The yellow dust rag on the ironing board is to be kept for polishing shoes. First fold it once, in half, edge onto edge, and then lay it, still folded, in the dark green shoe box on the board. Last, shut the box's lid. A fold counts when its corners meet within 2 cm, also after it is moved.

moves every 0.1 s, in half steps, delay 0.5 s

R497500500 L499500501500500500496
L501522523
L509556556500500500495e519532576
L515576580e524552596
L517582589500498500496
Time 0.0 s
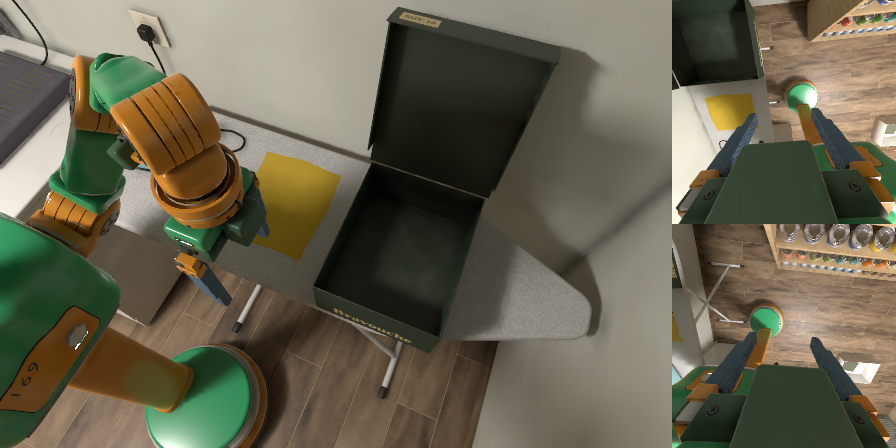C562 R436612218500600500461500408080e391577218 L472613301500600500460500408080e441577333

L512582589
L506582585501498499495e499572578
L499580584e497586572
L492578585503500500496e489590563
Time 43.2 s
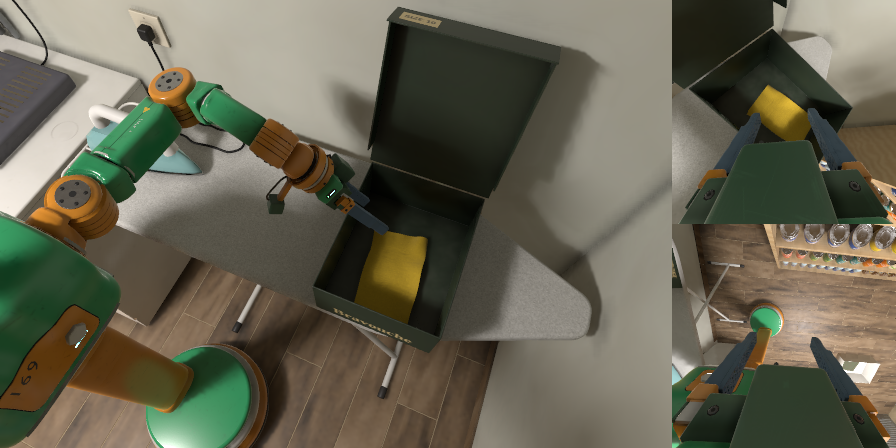C562 R436612218500600500461500408080e391577218 L513658346568573494524470407070e431620378

L468428606503504452500e436558488
L471430606503504455500e474596486
L484440594502506460500
L502450584502504469500
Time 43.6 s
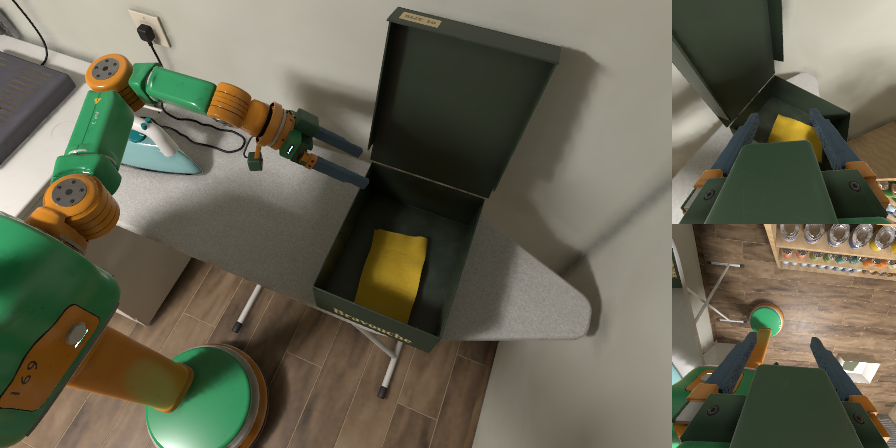C562 R436612218500600500461500408080e391577218 L508646361586550489504472404075e411619382

L527462572501502480500
L540470561501502489500
L529482533
L509492508
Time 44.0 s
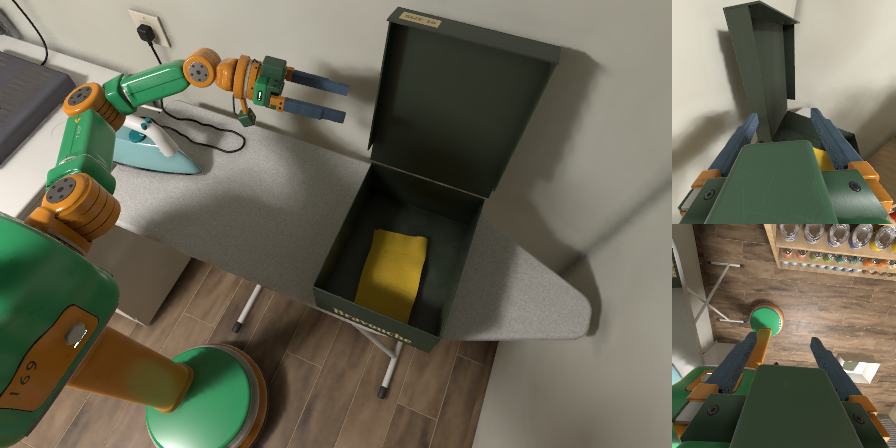C562 R436612218500600500461500408080e391577218 L502630387598515485489474404078e398636379

hold
hold
hold
hold
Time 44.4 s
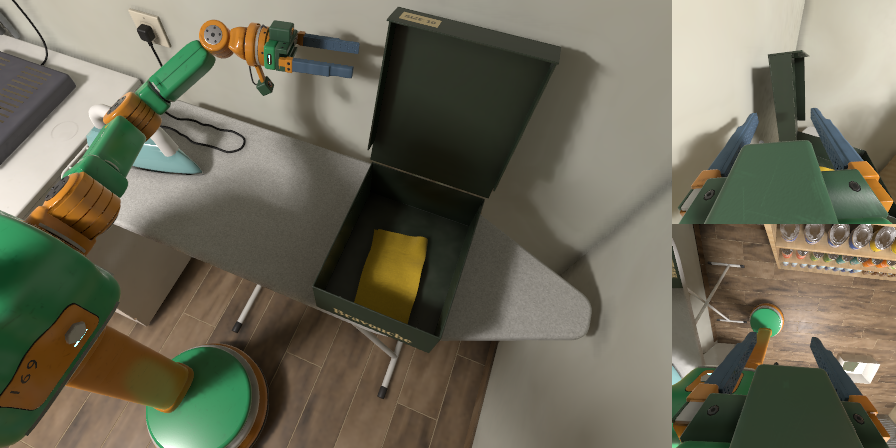C562 R437612218500600500461500408080e391577217 L509624400598506483485475404078e412637380

L501500499
L501500499
hold
hold
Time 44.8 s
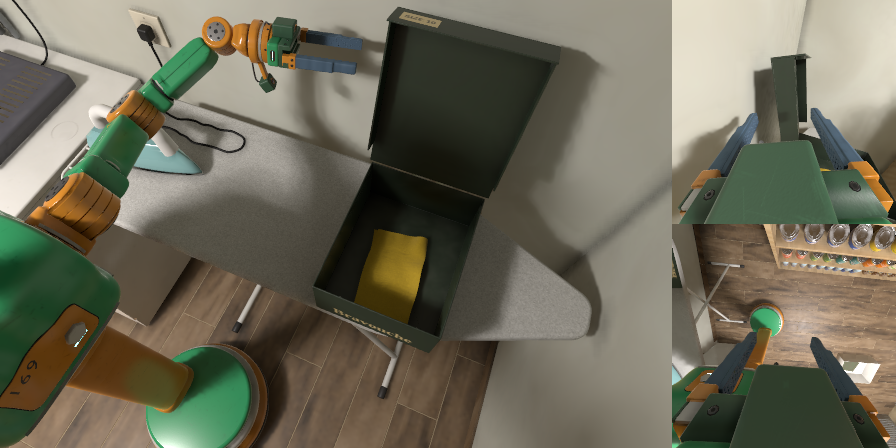C562 R436612218500600500461500408080e391577217 L509624400599506484486476404078e411637380

L496498498
hold
R497502500
R497506500
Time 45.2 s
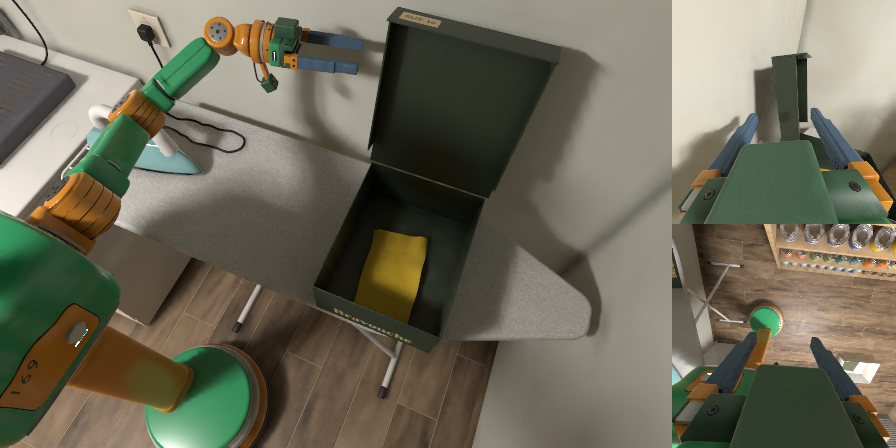C562 R436612218500600500461500408080e391577218 L509624400599506484486476404078e412637380

R496512498e501514501 L497496497e501504501
R497520497e503522503 Le503510503
R496526498e503528503 Le505514503
R496530498e501530501 Le505516503
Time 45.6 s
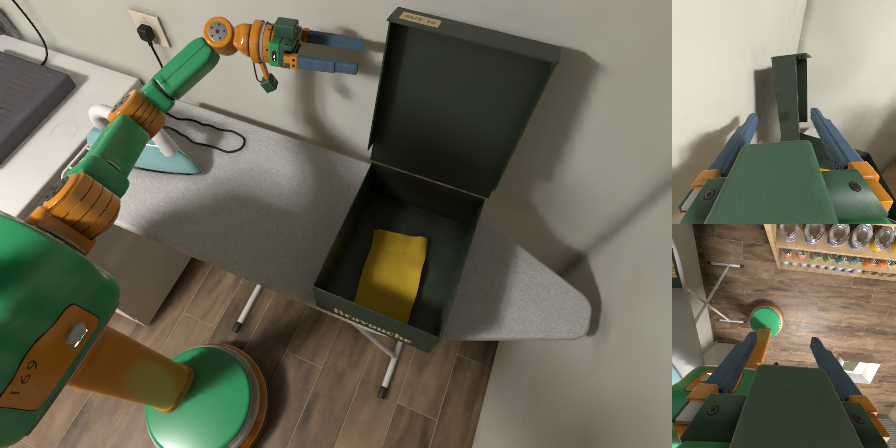C562 R436612218500600500461500408080e391577217 L509624400598506484486476404078e412636380

R497534500e501534501 Le508518503
R497536500e501536501 Le510520502
R496540498e500540500 Le510520502
R496540498e500542500 Le513522502
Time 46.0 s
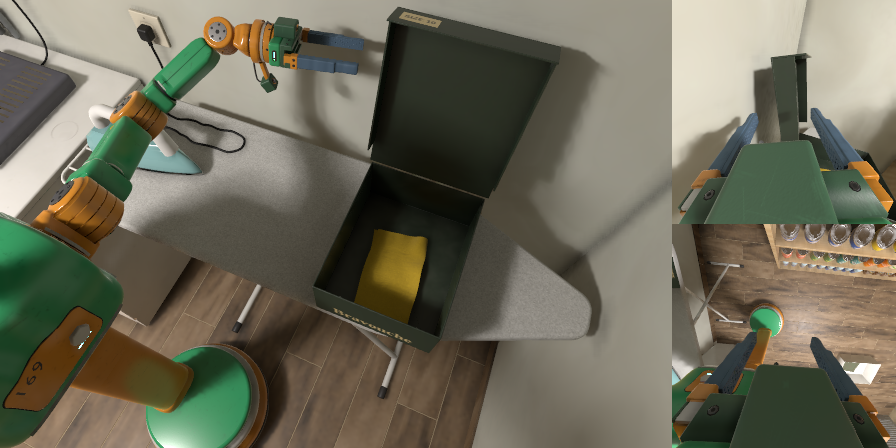C562 R436615218500600500461500408080e391580217 L509624400598506484486476404078e412638381

R496540498e501540501 L497498497e514522501
R497540497e501540501 Le514522501
R499538499e503540503 Le516522500
R497534500e503536503 L497500497e516520500
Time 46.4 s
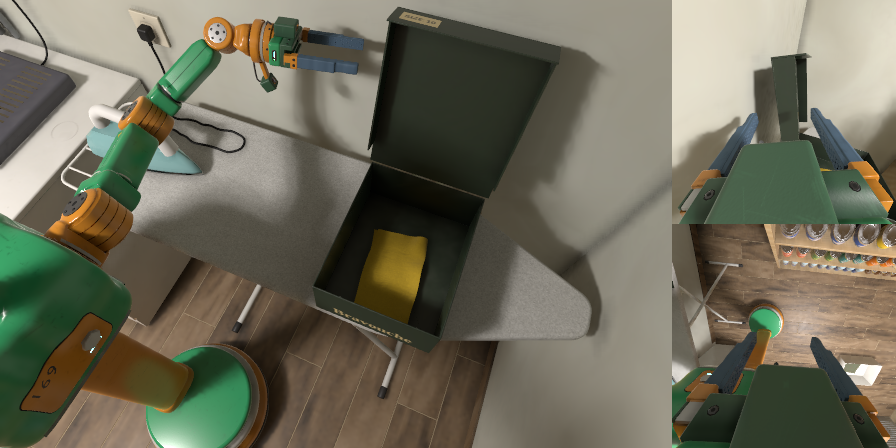C562 R436624218500600500461500408080e391589217 L509624400598507484486476404078e414642382

R496530498e500530503 Le513516499
R496526498e500524500 Le513512499
R497520500e500520500 L496500498499500499500e511510498
R497512500e501512501 Le507508499
